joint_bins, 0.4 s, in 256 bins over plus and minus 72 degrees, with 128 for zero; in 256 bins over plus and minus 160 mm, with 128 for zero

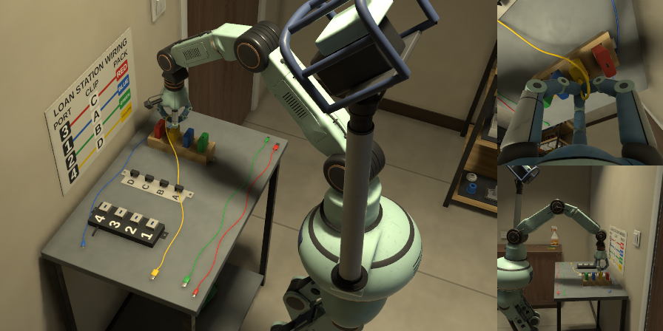R joints 17 43 78 3 52 43, 566 -176 104, 3 0 -100, 47 -88 1, 2, tips 0 -7 131, 8 6 133, -10 4 134. Torso joints 290. Base. Camera -127 1180 1435, 22 -67 -70, -93 -36 5

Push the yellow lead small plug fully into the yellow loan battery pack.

128 129 128 128 127 128 0 128 129 127 126 126 126 130 127 126 128 128 128 128
